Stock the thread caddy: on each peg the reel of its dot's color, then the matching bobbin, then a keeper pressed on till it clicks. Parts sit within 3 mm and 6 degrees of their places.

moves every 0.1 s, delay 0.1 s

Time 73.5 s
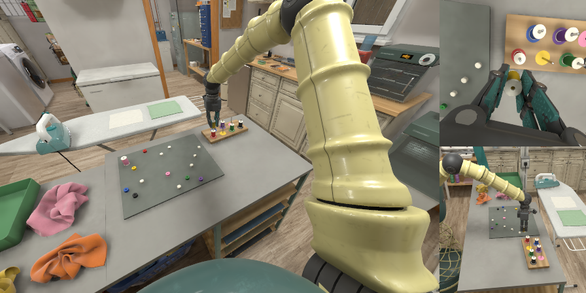C540 R493619447499600500595501532023e548500359

R529492538
R521493527
R513495517
R506497508
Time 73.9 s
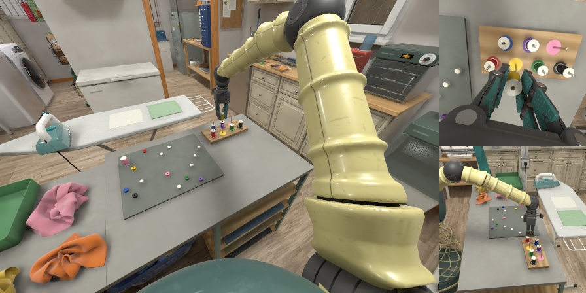C540 R503617460499600500595501532023e552505363

R502499504500500499500
hold
hold
hold
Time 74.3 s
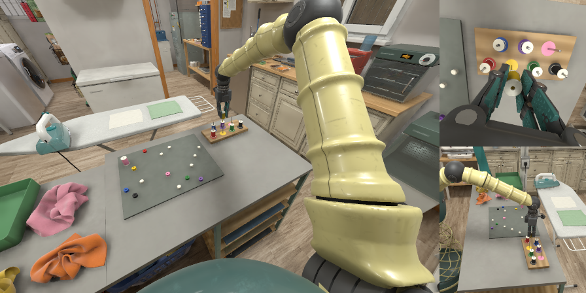C540 R504617461500600500595500532023e551506364

hold
hold
hold
R499499499
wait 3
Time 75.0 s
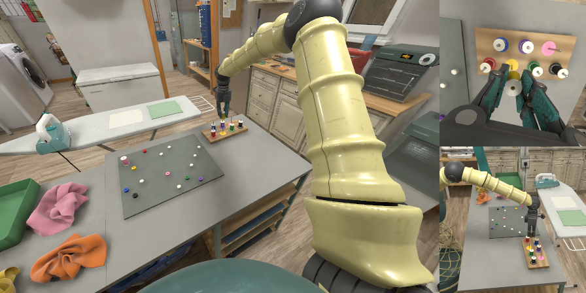C540 R504616461500600500595500532023e551506364

R501507498
R501514496
R501520496
R500520497
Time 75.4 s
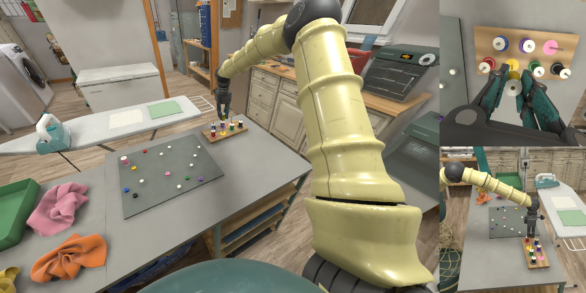C540 R504621460500600500595500532023e551507364

R500516498
R500509499
R500505499
R500503499
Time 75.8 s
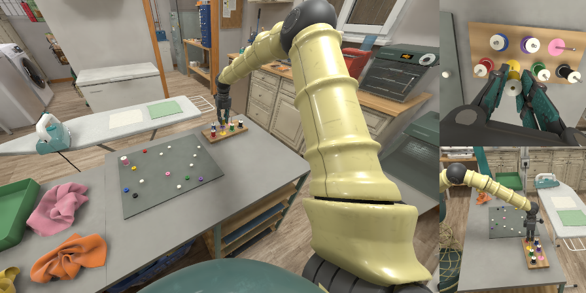C540 R504626460500600500595500532023e551509366

hold
hold
hold
hold
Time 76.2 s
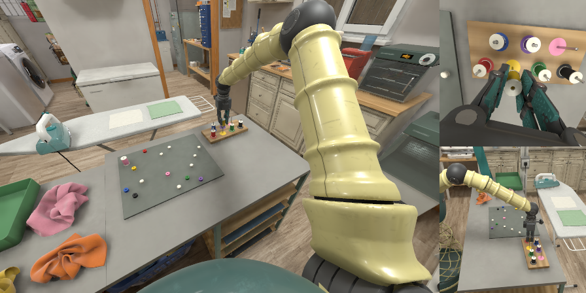C540 R504627459500600500595500532023e551509366

R499510500
R500521500
R500529500e501515509
R500529500e501515509
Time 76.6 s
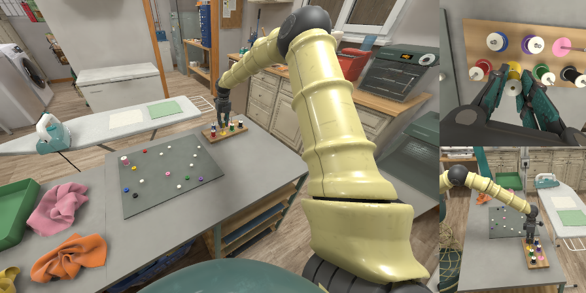C540 R504635459500600500595500532023e550513368

R500523500e500513507
R500514500e499507503
R500507500
R500503500
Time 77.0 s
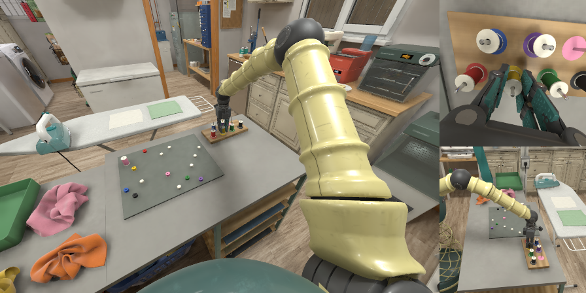C540 R504642459500600500595500532023e550517370

hold
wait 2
R500500500500500500517
hold
hold
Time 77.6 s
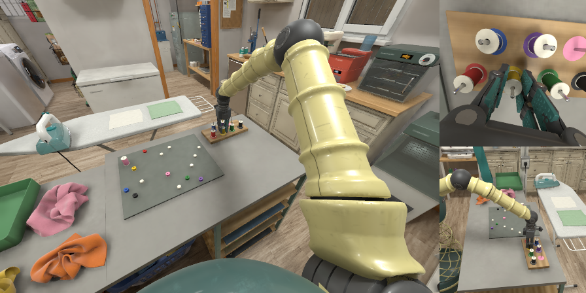C540 R504643460500600500595500532030e550517370

R499500500
hold
hold
hold
R500487499
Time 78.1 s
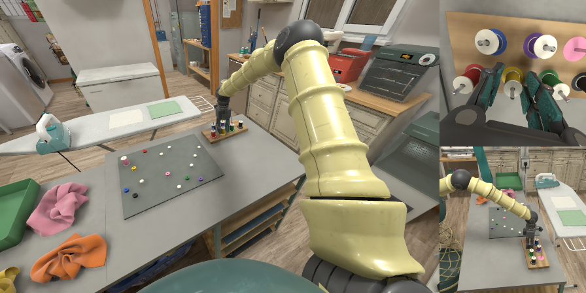C540 R504643460500600500595500532041e550518370

R499474499
R497459498
R493454495
R478461489
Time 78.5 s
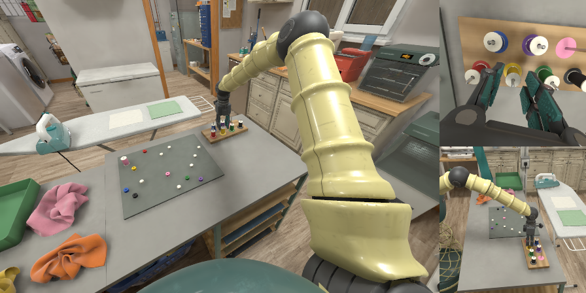C540 R504630459500600500595500532041e550509366

R462476481
R453491477e476489492
R451500476
R452505476
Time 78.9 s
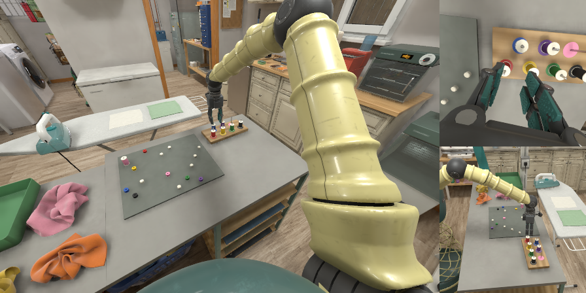C540 R488622451500600500595500532041e541503362

R451505475
R450504475
R450504475
R451505475e471500494
